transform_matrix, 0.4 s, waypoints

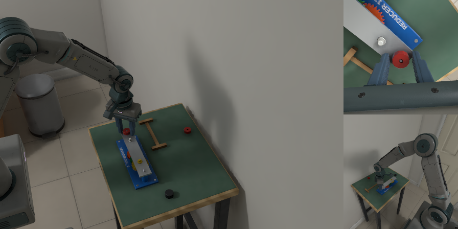R 531 48 66, 1 0 -100, -75 66 0, 36. Base. Camera 333 -948 1014, 26 70 -66, 93 -37 -2
matrix: -0.658 -0.753 0.006 0.531 -0.753 0.658 0.005 0.048 -0.008 -0.002 -1.000 0.066; gripper: 0.036
base: 0.000 0.000 0.000

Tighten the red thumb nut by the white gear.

matrix: 0.193 -0.981 0.003 0.531 -0.981 -0.193 -0.001 0.048 0.002 -0.003 -1.000 0.067
